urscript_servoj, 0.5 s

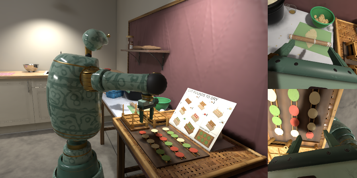R joints 105 51 -106 128 -123 95 117, 388 -201 165, -1 -1 -100, -93 -36 1, 72. L joints 39 98 -52 136 38 -50 -90, 461 402 204, 77 4 -64, 4 -100 -1, 110. Torso joints 289. Base. Camera -45 -1102 563, 35 91 -21, 93 -35 3
servoj([1.8284, 0.8920, -1.8447, 2.2275, -2.1387, 1.6576, 2.0348]) # right
rq_move(88) # right
servoj([0.6771, 1.7063, -0.9124, 2.3650, 0.6715, -0.8758, -1.5746]) # left
rq_move(0) # left
set_torso([0.289])
set_base([0.000, 0.000, 0.0000])

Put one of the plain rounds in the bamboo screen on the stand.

servoj([1.6934, 1.1782, -1.8906, 2.1518, -2.2284, 1.5416, 2.0956]) # right
servoj([0.6771, 1.7053, -0.9118, 2.3649, 0.6730, -0.8787, -1.5745]) # left
set_base([0.000, 0.000, 0.0003])
